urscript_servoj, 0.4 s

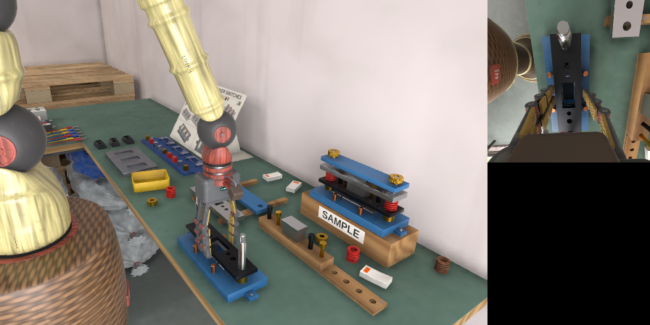R joints -3 0 44 114 0 21 -104, 416 21 62, 1 0 -100, 96 29 1, 63. Torso joints 304. Base. Camera 248 -696 570, 28 88 -38, 96 -29 2
servoj([-0.0523, 0.0045, 0.7725, 1.9813, -0.0012, 0.3737, -1.8091])
rq_move(133)
set_torso([0.304])
set_base([0.000, 0.000, 0.0000])

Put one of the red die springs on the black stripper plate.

servoj([-0.0544, -0.0160, 0.7589, 1.9934, -0.0023, 0.3963, -1.8060])
rq_move(132)
